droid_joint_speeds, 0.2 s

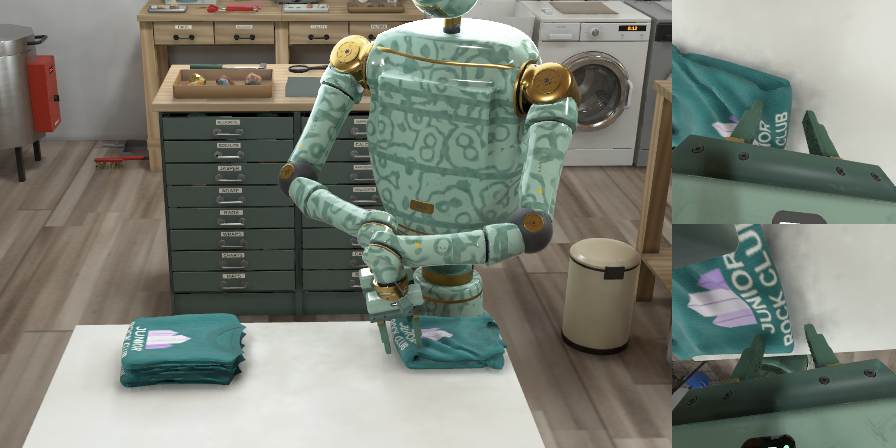R joints 44 10 -79 89 80 -98 68, 322 37 816, -12 16 -98, 56 -80 -20, 54. L joints 45 15 -65 79 85 -122 -49, 420 114 822, -12 16 -98, 56 -80 -20, 53. Torso joints 405. Base. Camera 1935 944 1803, -77 -51 -38, -55 83 1

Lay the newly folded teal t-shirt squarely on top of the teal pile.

[-0.05, -0.03, 0.00, -0.13, -0.09, 0.10, -0.12, 0.51, -0.04, -0.04, -0.01, -0.14, -0.15, 0.16, -0.15, 0.52, 0.000, 0.000, 0.000, 0.00]
